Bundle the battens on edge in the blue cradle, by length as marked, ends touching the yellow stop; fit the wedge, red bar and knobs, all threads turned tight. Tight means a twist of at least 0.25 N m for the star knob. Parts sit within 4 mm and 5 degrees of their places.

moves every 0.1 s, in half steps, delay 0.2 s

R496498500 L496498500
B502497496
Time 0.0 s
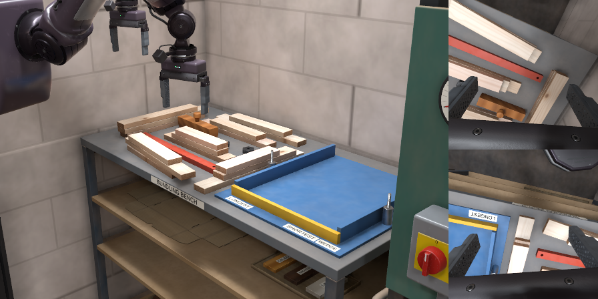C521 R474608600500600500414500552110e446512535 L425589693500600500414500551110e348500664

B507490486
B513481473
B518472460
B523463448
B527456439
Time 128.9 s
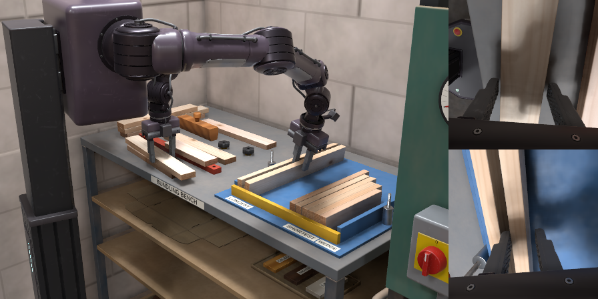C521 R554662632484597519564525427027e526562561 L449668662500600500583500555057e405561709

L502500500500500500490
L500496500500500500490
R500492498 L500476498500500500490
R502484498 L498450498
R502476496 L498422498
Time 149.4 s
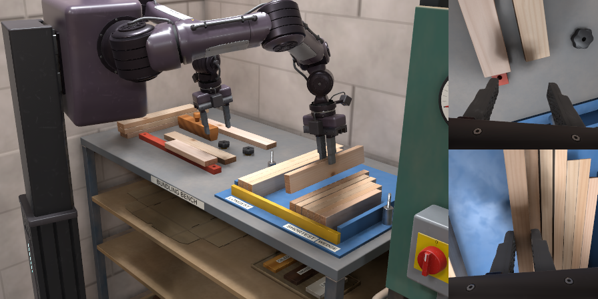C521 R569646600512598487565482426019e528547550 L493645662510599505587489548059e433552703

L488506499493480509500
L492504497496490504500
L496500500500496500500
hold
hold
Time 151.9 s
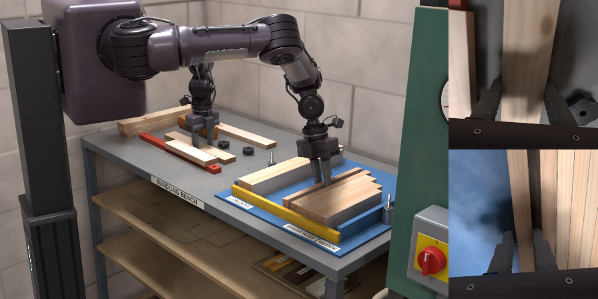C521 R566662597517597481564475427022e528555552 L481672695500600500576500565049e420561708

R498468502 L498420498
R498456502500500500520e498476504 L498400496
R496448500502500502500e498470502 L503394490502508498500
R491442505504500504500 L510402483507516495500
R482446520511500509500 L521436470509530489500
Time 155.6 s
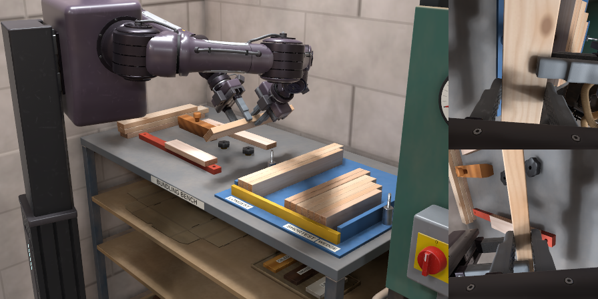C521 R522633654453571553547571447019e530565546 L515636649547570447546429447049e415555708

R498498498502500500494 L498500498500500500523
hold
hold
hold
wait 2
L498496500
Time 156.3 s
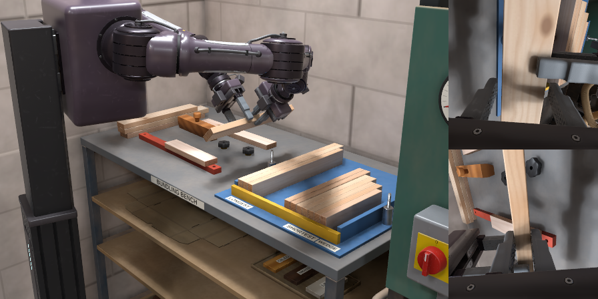C521 R522633654453570553547571447019e530565545 L515636649547570447546429447072e415555708

L489482509
R501498494498502498500 L475468521502500500500
R511500477495502493500 L457462541506502505500
R523502458489502491500 L439468560507502507500
R539506436481504486500 L428486570513504511500
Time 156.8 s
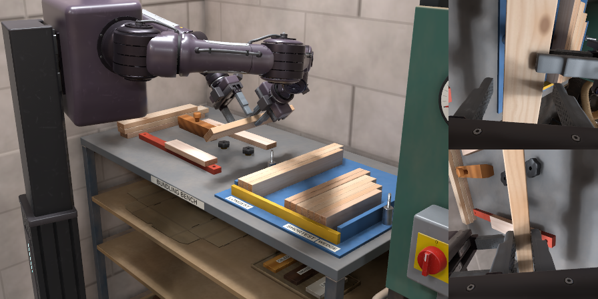C521 R523633653454572553547570446019e530564544 L511631653547571447547430446072e408553709

R554508417476504479500 L421508574518506516487
R561508408472506477500 L421518576520506518500e462492498
R563508404470506479500 L421520578522504519500e466490496
R563508404470506479500 L421518578522504517500
R563506404470506477500 L419518579522506517500
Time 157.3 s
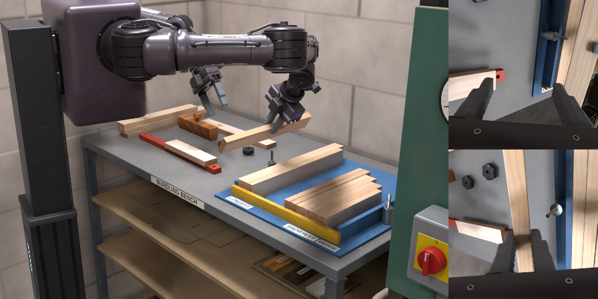C521 R536635633471588538555548431019e531554537 L491631674535583457553445435072e392552708

R561504404470506479500 L417516579522506517500
R561500402470506479500 L417516579522504517500
R561500402468506478500 L419524579522504517500
R561500402468506478500 L421530580522506517500
R561500408470506481500e497480512 L418526581522506517500
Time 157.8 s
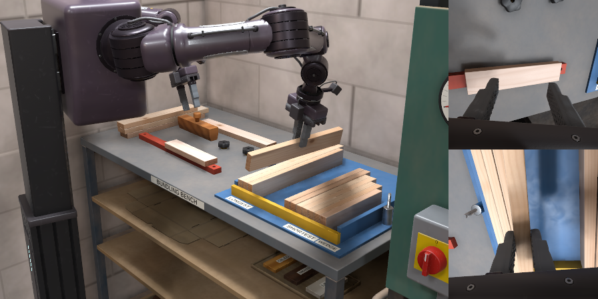C521 R554637607492599512557514419019e530547533 L468636695520594474556467424059e381555706

R556500416472506483500e496482514 L420518582524504517500
R542498432479504486500 L423510578522504517500
R527498455485502490500 L428504570521504514500
R513498475 L441500556517504510500
R503498492498500498500 L460498538513504508500
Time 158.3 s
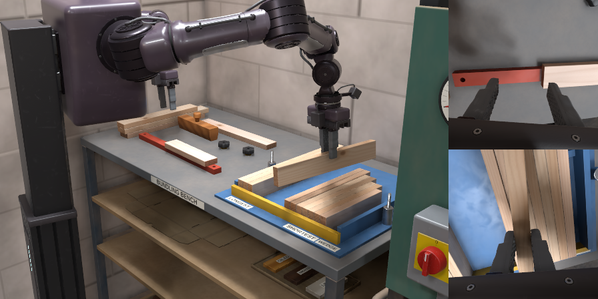C521 R569637586508599488553485417019e529543534 L447642717505600492556491417059e373559703

L480496518
hold
hold
hold
B500500501
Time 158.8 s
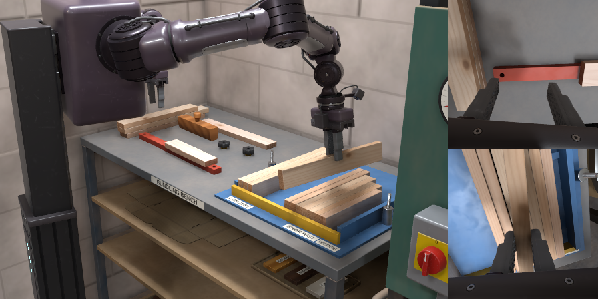C521 R570637584510598485553483417019e529543534 L439642724500600500554500416059e371559702

R496498498 B500499511
B500496528
B500494544
B501494548
B501495541
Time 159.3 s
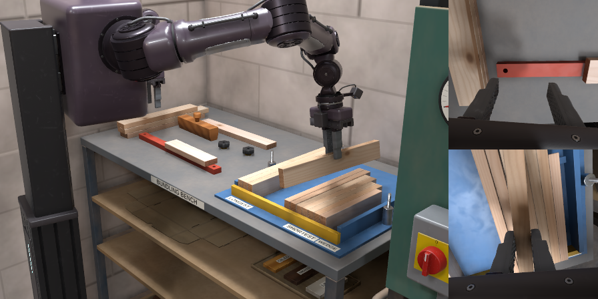C521 R570637592510598486557483420019e533543541 L432642725500600500559500419059e362559697

B500497526
hold
hold
hold
hold
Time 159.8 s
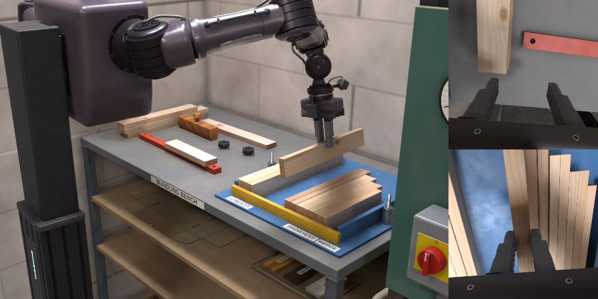C521 R568637607512598487565482426019e536543551 L417642724500600500567500426059e353559691

hold
R498498498
hold
hold
hold
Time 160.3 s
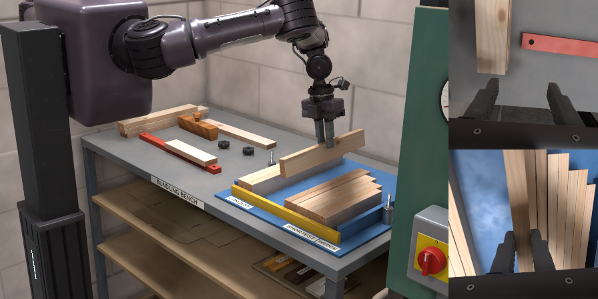C521 R568637607512598487565483426019e536543550 L417642724500600500567500426059e353559691

hold
R498516496498500498500 L507502513
R496534496 L517510532
R496552498496500498500 L526518551
R498562496494502495500 L533522566
R498568496494500495500 L536524574500502500500
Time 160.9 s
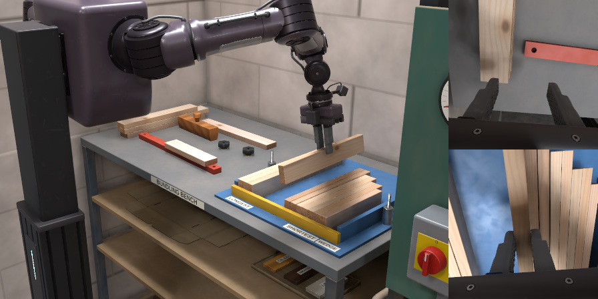C521 R568645606513598485565480427019e536546553 L420644731500600500567500426059e359557695

R496564496494500495500 L536526576
R496548496 L536528574
R497532494 L531534566
R495516489 L518544540
R494506483 L507550513
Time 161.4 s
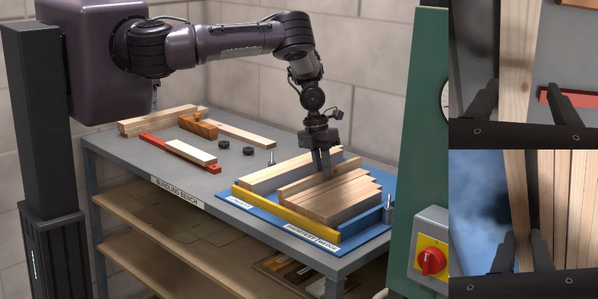C521 R568660606516597481564475427019e536555558 L430653753500600499566499425059e382555703

R490502481 L498542500
R490500481500500500510 L496528496
R488502483498500500504 L496512496
L499500494
hold
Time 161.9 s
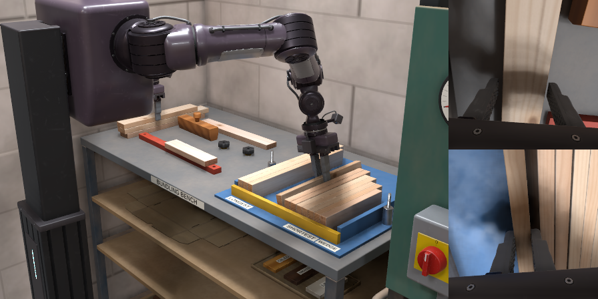C521 R567661605518597483564475427020e537555555 L431663755500600499566499425059e387559704

hold
hold
L500498498502500500460
L500500498502500500460
L498498498500500500460
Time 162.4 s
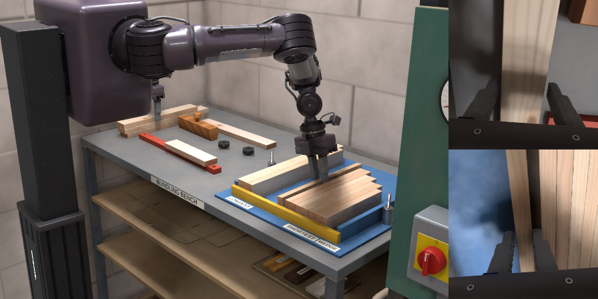C521 R566662603517597482564475427022e537555555 L431663755500600500566500425059e387559704

hold
L498496496500500500460
L500496496500500500490
R500498498 L500494496500500500490
R500492500 L500476496500500500490
R500482502 L500452496
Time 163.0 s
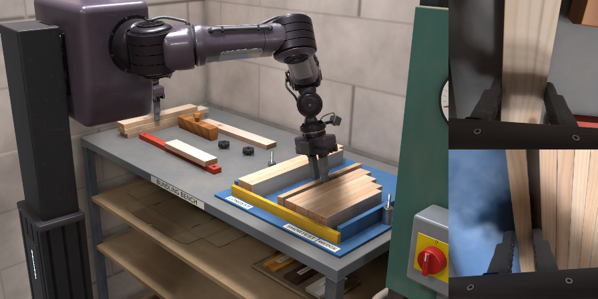C521 R566662603517597481564475427022e537555555 L431663755500600500566500425049e387559704

R500474502 L501426494
R500468500500500500520 L508412485498500498500
R498458498 L527426459494500495500
R496452498502500502500 L548450433491500493500
R491450505506500505500 L561472418487500490500
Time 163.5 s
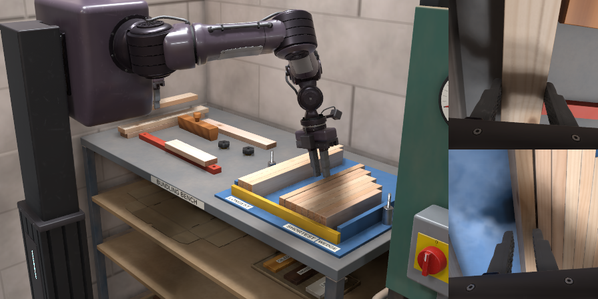C521 R566656604517597481564475427023e537551554 L433647753502600499566498425049e381553703

R484452516509500507500e498476496 L566488413485500488500
R475458527515500514500e499482492 L566494413485500486500
R466468534518500516500e500488486 L564492413487500487500
R462476538520500518500e501500488 L564492411487500487500
R464480538520500518500e503508490 L564492413485502488500
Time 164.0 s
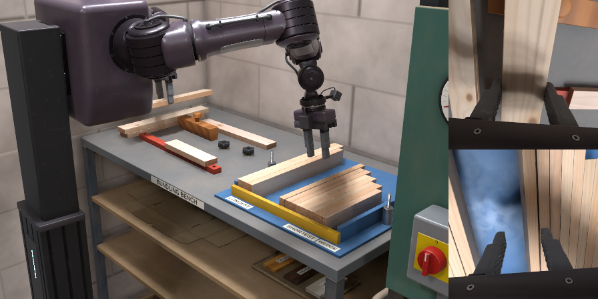C521 R562643609509599490565487425043e537545549 L450642731512598487565482426049e380554703

R464484538522500519500e503510488 L566492413485502488500
R463484540522500519500e501506490 L566492413487500487500
R462484538522500519500e501508492 L564490413487500487500
R462482538522500519500e503516488 L562490412485500488500
R462480538522500519500 L564490413485500488500
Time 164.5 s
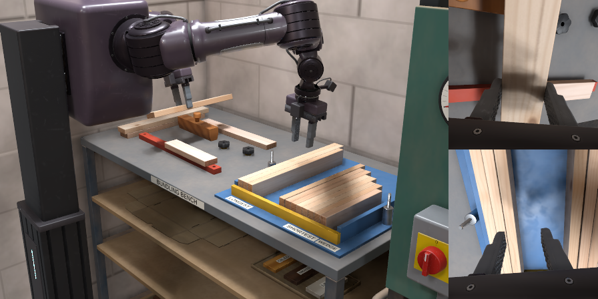C521 R551638621491599510565513425043e538547544 L469641707523594475562466429049e384555703

R464482538520500518500 L564492413487500487500
R464482538520500518500 L564492415487500487500
R464482538522500519500 L564490415485500486500
R462480538522500517500 L564490415485500488500e544510499
R462480538522500517500 L564490415487500489500
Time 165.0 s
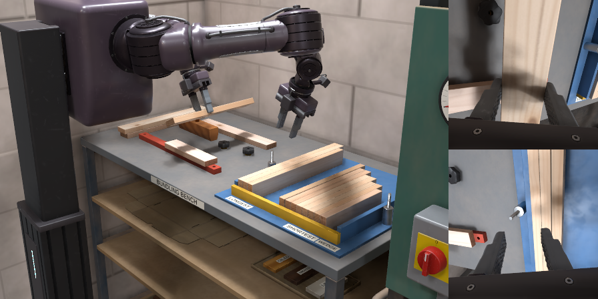C521 R541633632474592529561539431043e538552541 L487639683533587462557450435049e392558704

R462480538522500519500 L564490415487500487500
R464480538520500518500 L562490414487500487500
R464482538520500518500 L559490418487500489500
R464488538518500516500 L555492426487500489500
R468500535513500511500 L543494442491500491500
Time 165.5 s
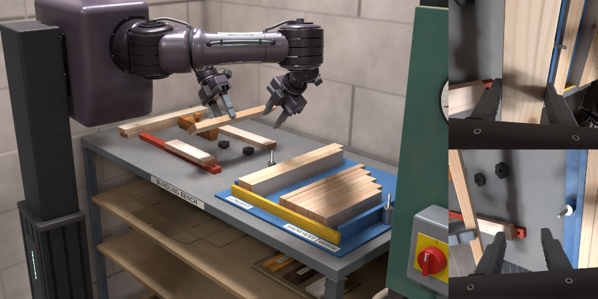C521 R531628643459579546552561441043e539558539 L506637660542577452551436442049e405563704

R471510529509500507500 L528494463495500493500e531508493
R475516523 L512494483e519502496
R480520518 Le506500499
R485516512e500506520 L496498500
R489512507e500502516
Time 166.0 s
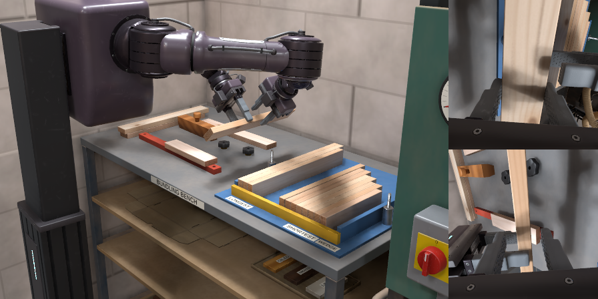C521 R523630652453571553547571447043e538564542 L515636649546571447547430447049e411566703

hold
R498500498
hold
hold
hold
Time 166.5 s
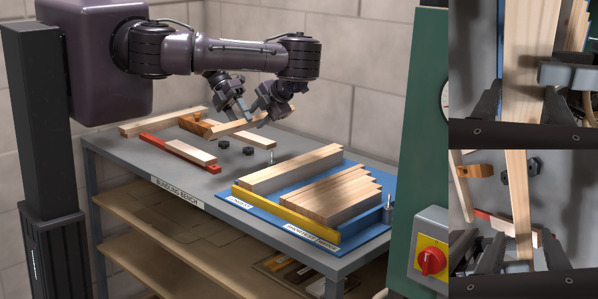C521 R522632653453571553547571447043e538564543 L515636649546571447547430446049e411566703

hold
R498500500
L496498500
hold
hold
hold
R496498498500500500472
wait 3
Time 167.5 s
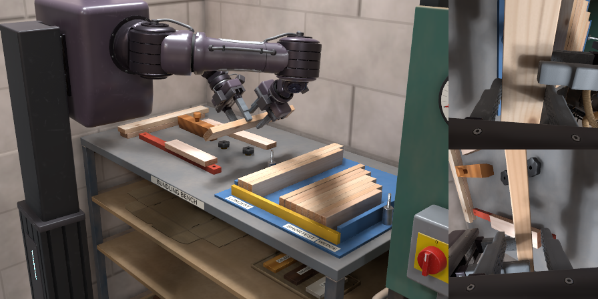C521 R522632654453571553547571447043e538564543 L515636649546571447547430446049e411566703

hold
hold
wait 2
R498498500502500500494 L500498498500500500523
hold
L498498498
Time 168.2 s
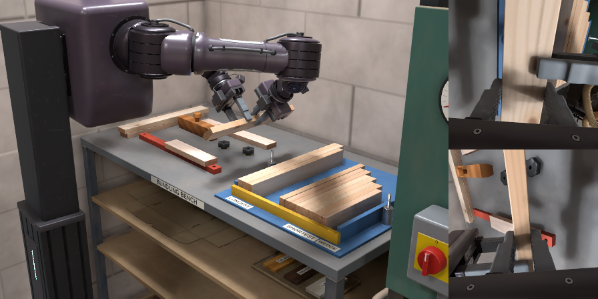C521 R522633654453571553547571447019e538564543 L515636649546571447547430447049e411566703

R496498498500500500500
hold
hold
hold
hold
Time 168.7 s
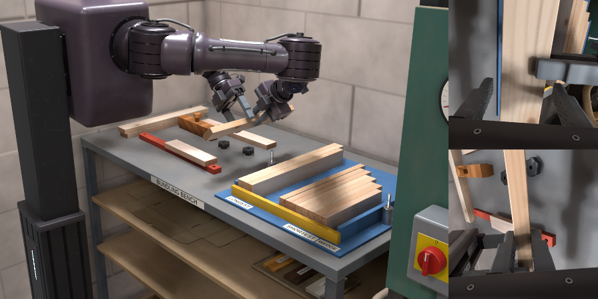C521 R522633654453571553547571447019e538564543 L515636649546571447547430447072e411566703

L494492503
L484478514
R507498489496500496500 L468466531
R523502472489500489500 L449462547504500502500
R542508452478500481500 L433474557509500507500
R562514434469500474500 L421498560513500511500
R573518422463500468500 L417514561515500514487e450478500
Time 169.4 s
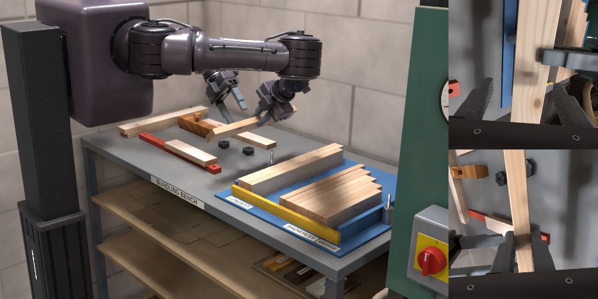C521 R526634650458576549551564443019e538560543 L506629658546573449548431445072e399561704

R578522416462500466500 L417518561515500514500
R582524415460500465500 L417520561517500514500
R580526414460500465500 L415520561517500514500
R580526414462500466500 L416518563517500514500
R578526416461500468500e491480541 L417518561517500514500
